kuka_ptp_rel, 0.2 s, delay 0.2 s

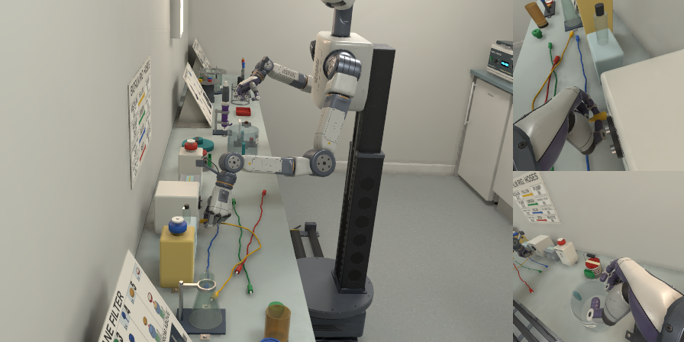R joints -22 46 24 127 90 -67 17, 378 -262 248, -12 70 -71, 98 17 0, 21, tips 17 22 106, 17 72 108, 6 43 74, -10 40 66, -22 39 60. L joints 12 23 12 80 -2 -77 93, 543 511 27, 40 -19 -90, 11 -96 26, 2, tips 17 -35 105, 19 -58 107, 6 -46 62, -10 -44 55, -22 -42 51. Torso joints 780. Base. Camera 509 2150 870, -7 -93 -37, -100 6 6

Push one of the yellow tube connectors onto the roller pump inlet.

R: PTP_REL {A1 -0.12, A2 -0.06, A3 0.16, A4 -0.01, A5 0.10, A6 -0.04, A7 -0.13}
R: GRIP(21.0)
L: PTP_REL {A1 0.35, A2 -0.17, A3 -0.22, A4 -0.19, A5 -0.26, A6 -0.07, A7 0.14}
L: GRIP(0.0)
L: SET_thumb({thumb_x -1.5, thumb_y 0.1, thumb_z 0.5})
